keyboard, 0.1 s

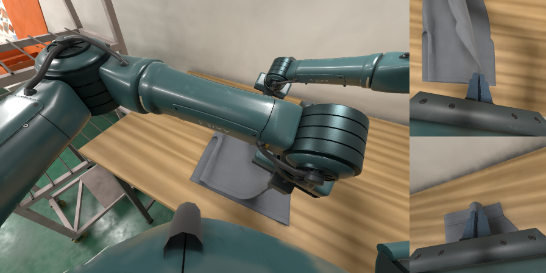R 252 373 595, 17 76 63, 88 16 -44, 5. L 156 314 190, 18 91 37, 81 8 -57, 2. Base. Head -5 46. Camera 1274, 0 72 69, 100 0 0

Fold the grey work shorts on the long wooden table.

R> d3 f6 s1 j1 z2 L> d5 f15 s2 e1 x2
